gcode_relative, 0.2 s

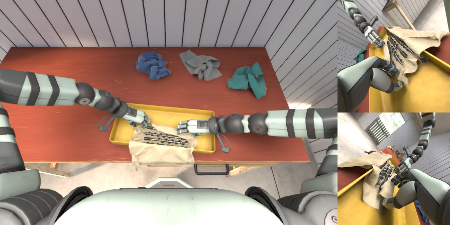R 356 -72 880, 10 38 -92, 7 92 38, 50, tips 13 8 104, 18 71 106, 3 70 105, -11 71 102. L 394 127 873, 0 -1 -100, 6 100 -1, 26, tips 12 -20 104, 17 -59 105, 4 -59 105, -10 -59 102. Base. Head 0 62. Camera 119 0 1515, 47 0 -88, 0 -100 0

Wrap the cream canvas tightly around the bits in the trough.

T1 G91 G1 X-0.9 Y-2.1 Z0.5 A0.0 B-0.4 C-0.5 S41.7
T1 M100 (thumb) 0.3 5.7 -0.1
T1 M100 (index) 0.0 -5.2 0.0
T1 M100 (middle) -0.1 -5.6 0.0
T1 M100 (ring) -0.1 -5.7 0.0
T2 G91 G1 X0.2 Y0.2 Z-0.3 A0.0 B0.0 C0.0 S26.0
